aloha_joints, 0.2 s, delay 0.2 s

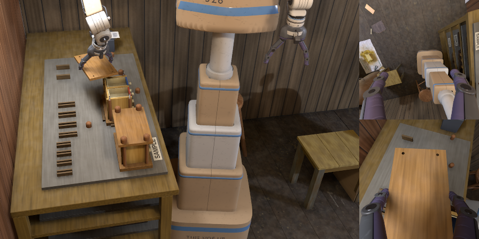R joints 57 85 -96 111 -83 -17 1, 75 -559 199, -43 -23 -88, -48 88 0, 121, tips 0 -70 147, 0 68 147. L joints 115 26 -100 109 -84 21 -98, 359 195 418, 0 0 -100, 0 -100 0, 126, tips 0 75 146, 0 -74 147. Torso joints 746. Base. Camera 1759 -211 1205, -79 2 -61, -1 100 4
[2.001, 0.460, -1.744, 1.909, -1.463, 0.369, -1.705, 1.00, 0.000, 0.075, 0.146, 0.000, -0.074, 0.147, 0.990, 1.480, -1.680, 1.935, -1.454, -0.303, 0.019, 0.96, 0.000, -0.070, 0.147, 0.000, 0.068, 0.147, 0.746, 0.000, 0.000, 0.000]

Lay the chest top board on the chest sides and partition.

[2.002, 0.460, -1.743, 1.909, -1.464, 0.370, -1.706, 1.00, 0.000, 0.075, 0.146, 0.000, -0.074, 0.147, 1.407, 1.279, -2.076, 1.945, -1.463, -0.142, 0.304, 0.84, 0.000, -0.039, 0.151, 0.000, 0.018, 0.147, 0.746, 0.000, 0.000, 0.000]
